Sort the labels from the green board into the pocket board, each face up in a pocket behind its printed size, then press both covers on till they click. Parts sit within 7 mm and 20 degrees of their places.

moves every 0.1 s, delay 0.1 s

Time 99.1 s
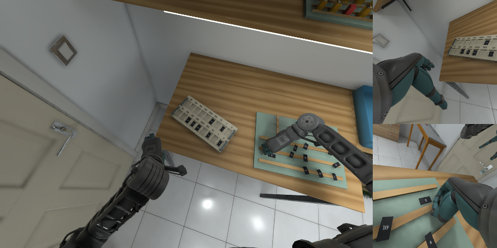C566 R597685295500600500411500455000t517540606i519551607m507543573r490541565e634603231 L469643283500600501526501403096t515512623i521394624m504394625r487393622e414641209 E485566

R500498500t499483502i497522501m500500501r500500501
R500497500t499480500i497524500r500500502
R500495500t498486499
R500492500t499492499
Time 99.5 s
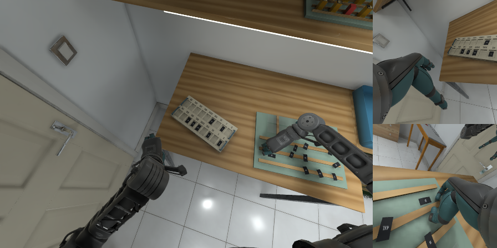C566 R597685295500600500411500455017t516525608i517570608m507543574r490540565e635603231 L469643283500600501526501403096t515512623i521394624m504394625r487393622e414641209 E485566

R500490500t500497500
R500489500
R499491501
hold
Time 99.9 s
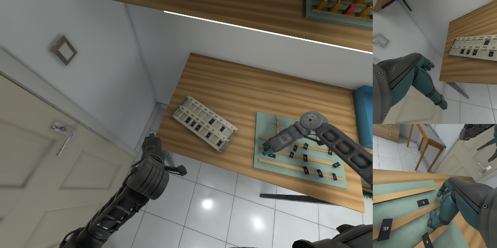C566 R597681295500600500411500455028t516517607i516577608m507543574r490541566e635601230 L469643283500600501526501403096t515512623i521394624m504394625r487393622e414641209 E485566

hold
hold
R501500499500506500500
R502500497500512500500
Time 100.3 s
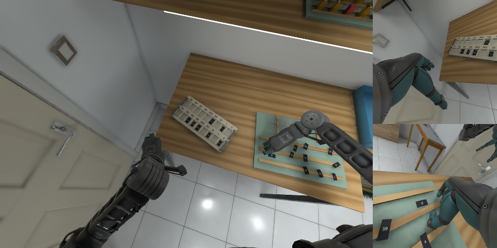C566 R596680295500600500410500456028t516517607i516577608m507543574r490541566e636601230 L469643284500600501526501403096t515512623i521394624m504394625r487393622e414641209 E485566

R503501494500519500500
R504501493500525500500e498504467
R506501491500530500500e496504461
R507501491501532500500e493505457
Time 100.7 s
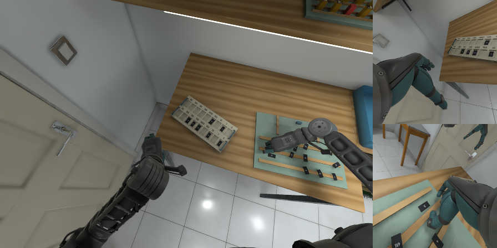C566 R598680292500600499400500492028t516517607i516577608m507543574r490541566e635603216 L469643284500600501526501403096t515512623i521394624m504394625r487393622e414641209 E485566

R506501492501529500500
R504501494500523500500
R502501497500516500500
R502501498500510500500e491508486
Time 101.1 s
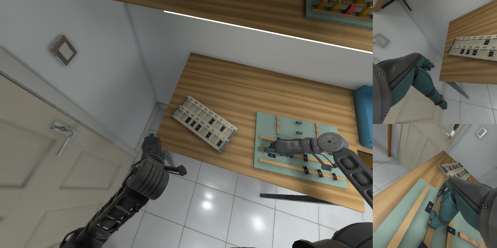C566 R600680290501600500404501527028t516517607i516577608m507543574r490541566e631604203 L469643284500600501526501403096t515512623i521394624m504394625r487393622e414641209 E485566

hold
hold
hold
R500508500
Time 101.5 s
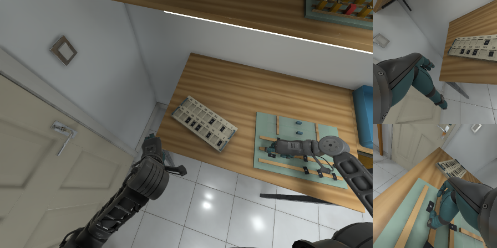C566 R601681289501600500405501530028t516517607i516577608m507543574r490541566e629606201 L469643284500600501526501403096t515512623i521394624m504394625r487393622e414641209 E485566

R500515499500499500500
R500516499
R500512500
R500507500
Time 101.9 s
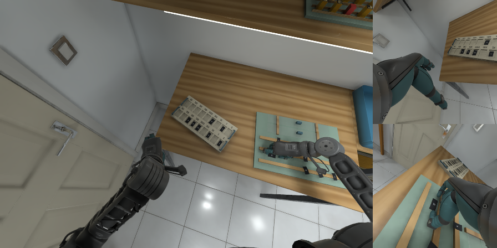C566 R601686289501600499404501530028t516517607i516577608m507543574r490541566e629608202 L469643283500600501526501403096t515512623i521394624m504394625r487393622e414641209 E485566

hold
hold
hold
Rt501506499i501495500
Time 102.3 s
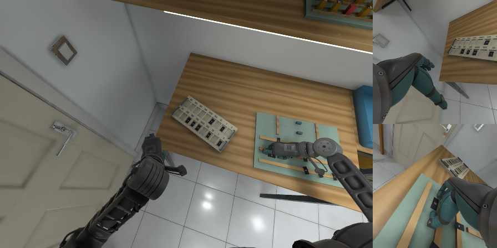C566 R601687289501600500404501530028t516517607i516577608m507543574r490541566e628609202 L469643284500600501526501403096t515512623i521394624m504394625r487393622e414641209 E485566

hold
Ri501495500
Rt500502500i500495500
Ri500495500
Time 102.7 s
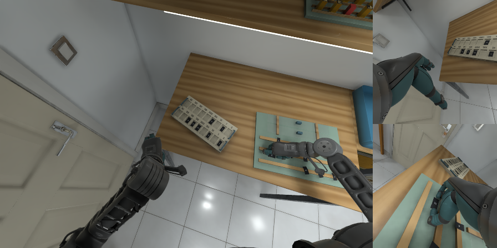C566 R601687289501600500404501530019t517523606i517571608m507543574r490541566e628609202 L469643284500600501526501403096t515512623i521394624m504394625r487393622e414641209 E485566

Rt500499500i500495500
Ri500499500
Rt500502499i500498499m500500499r500500498
Rt500505499i500497498m500500497r500500497
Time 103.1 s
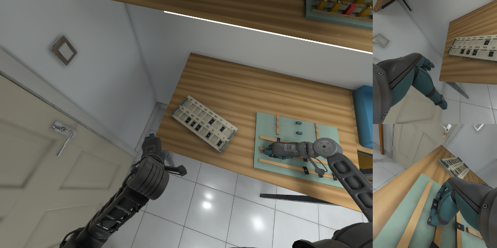C566 R601687289501600500404501530019t517522606i517568608m507543574r490541566e628609202 L469643283500600501526501403096t515512623i521394624m504394625r487393622e414641209 E485566

hold
Rt500505499i501494498m500500497r500500497
Rm500500497r500500497
Rm500500497
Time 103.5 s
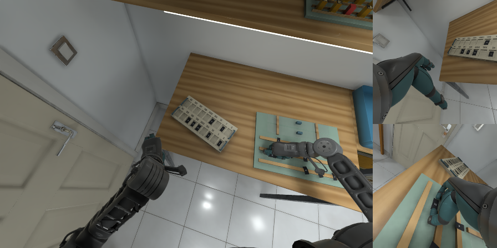C566 R601687289501600500404501530018t517523607i517569608m507543570r490541562e628609202 L469643283500600501526501403096t515512623i521394624m504394625r487393622e414641209 E485566

Rm500500497r500500497
hold
R500497500m500500497r500501497
R500492500
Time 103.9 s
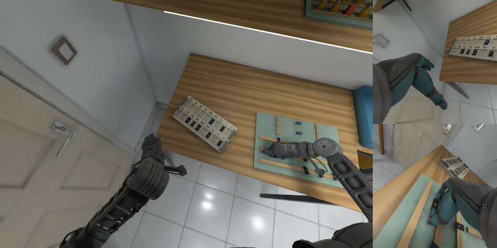C566 R601687289501600500404501530018t517523607i517569608m507543566r490541559e629608202 L469643284500600501526501403096t515512623i521394624m504394625r487393622e414641209 E485566

R497484501500502500500
R492476503500505500500m500501498r500501498
R482473507500512500500e494504488
R468474512500521500500e485515485
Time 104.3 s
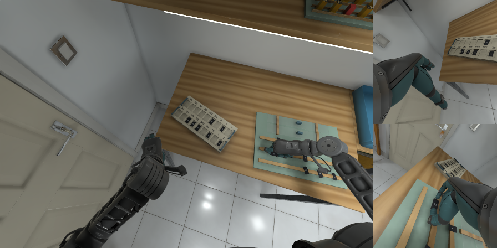C566 R597678290501600499408501538019t517523607i517569608m507544564r490542556e628608199 L469643284500600501526501403096t515512623i521394624m504394625r487393622e414641209 E485566

R456480516500529500500e483518488
R450488517500533500500e481521494
R449493518500534501500e474530498
R448497519501535501500e465539502
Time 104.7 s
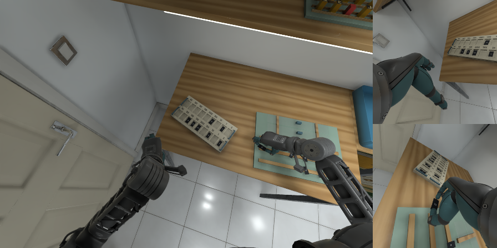C566 R577672297501600499434502575019t517523607i517569608m507544563r490542556e619618196 L469643283500600501526501403096t515512623i521394624m504394625r487393622e414641209 E485566

R449499520501535501500e456544507
R450499520501535500500
R450499520501535500500
R449499519500535500500e429538519
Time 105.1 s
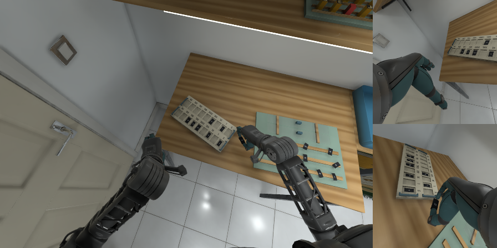C566 R555672306500600499480501598019t517523607i517569608m507544563r490542556e595637200 L469643284500600501526501403096t515512623i521394624m504394625r487393622e414641209 E485566

R450500519500535500500e444527530
R451501520500535499500e457519541
R452504519500534499500e463514547
R453507518501533500500e465508550
